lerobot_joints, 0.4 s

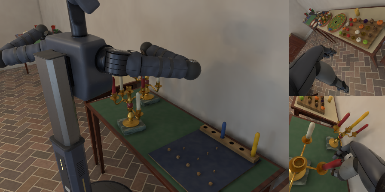R joints 75 41 -79 127 60 -69 42, 434 -37 352, -3 0 -100, 70 71 -2, 25, tips 14 24 124, 23 64 125, 4 64 125, -10 42 58, -22 41 53. L joints 103 141 -83 133 68 -80 42, 200 579 424, 0 0 -100, -62 -78 0, 96, tips 15 12 123, 21 -106 124, 4 -106 125, -13 -107 122, -28 -104 102. Torso joints 812. Camera -570 -929 889, 67 59 -45, 65 -76 -3
{"right_j1.pos": 75.4, "right_j2.pos": 41.0, "right_j3.pos": -78.9, "right_j4.pos": 126.7, "right_j5.pos": 59.5, "right_j6.pos": -69.1, "right_j7.pos": 42.0, "right_grip.pos": 26, "right_thumb_x.pos": 14.3, "right_thumb_y.pos": 24.3, "right_thumb_z.pos": 123.9, "right_index_x.pos": 23.3, "right_index_y.pos": 63.9, "right_index_z.pos": 125.4, "right_middle_x.pos": 4.2, "right_middle_y.pos": 64.3, "right_middle_z.pos": 125.4, "right_ring_x.pos": -10.2, "right_ring_y.pos": 41.9, "right_ring_z.pos": 57.7, "right_little_x.pos": -22.1, "right_little_y.pos": 40.8, "right_little_z.pos": 52.5, "left_j1.pos": 102.7, "left_j2.pos": 140.6, "left_j3.pos": -82.6, "left_j4.pos": 133.4, "left_j5.pos": 68.4, "left_j6.pos": -80.5, "left_j7.pos": 42.3, "left_grip.pos": 100, "left_thumb_x.pos": 15.1, "left_thumb_y.pos": 12.0, "left_thumb_z.pos": 123.1, "left_index_x.pos": 21.1, "left_index_y.pos": -105.7, "left_index_z.pos": 124.2, "left_middle_x.pos": 4.0, "left_middle_y.pos": -106.2, "left_middle_z.pos": 125.3, "left_ring_x.pos": -12.5, "left_ring_y.pos": -106.9, "left_ring_z.pos": 121.6, "left_little_x.pos": -28.1, "left_little_y.pos": -104.4, "left_little_z.pos": 102.2, "t1.pos": 811.9}

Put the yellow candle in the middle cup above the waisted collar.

{"right_j1.pos": 76.4, "right_j2.pos": 40.9, "right_j3.pos": -78.1, "right_j4.pos": 126.9, "right_j5.pos": 60.9, "right_j6.pos": -69.9, "right_j7.pos": 42.0, "right_grip.pos": 50, "right_thumb_x.pos": 15.4, "right_thumb_y.pos": 14.1, "right_thumb_z.pos": 124.1, "right_index_x.pos": 23.3, "right_index_y.pos": 78.9, "right_index_z.pos": 125.3, "right_middle_x.pos": 6.1, "right_middle_y.pos": 79.5, "right_middle_z.pos": 125.4, "right_ring_x.pos": -10.2, "right_ring_y.pos": 41.1, "right_ring_z.pos": 63.1, "right_little_x.pos": -21.9, "right_little_y.pos": 40.2, "right_little_z.pos": 57.8, "left_j1.pos": 102.7, "left_j2.pos": 140.7, "left_j3.pos": -82.6, "left_j4.pos": 133.5, "left_j5.pos": 68.4, "left_j6.pos": -80.4, "left_j7.pos": 42.3, "left_grip.pos": 100, "left_thumb_x.pos": 15.1, "left_thumb_y.pos": 12.0, "left_thumb_z.pos": 123.1, "left_index_x.pos": 21.1, "left_index_y.pos": -105.7, "left_index_z.pos": 124.2, "left_middle_x.pos": 4.0, "left_middle_y.pos": -106.2, "left_middle_z.pos": 125.3, "left_ring_x.pos": -12.5, "left_ring_y.pos": -106.9, "left_ring_z.pos": 121.6, "left_little_x.pos": -28.1, "left_little_y.pos": -104.4, "left_little_z.pos": 102.2, "t1.pos": 812.0}
